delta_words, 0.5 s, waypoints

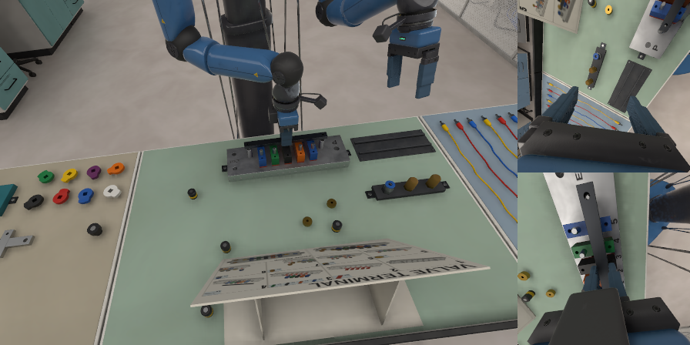R 38 567 543, 0 100 0, -11 0 99, 20. L 319 397 528, 12 94 -32, -25 34 91, 88. Base. Camera 659, -6 80 60, 100 7 0

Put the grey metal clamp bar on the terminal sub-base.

R down 11 near 1 close 11 L right 0 B500500500
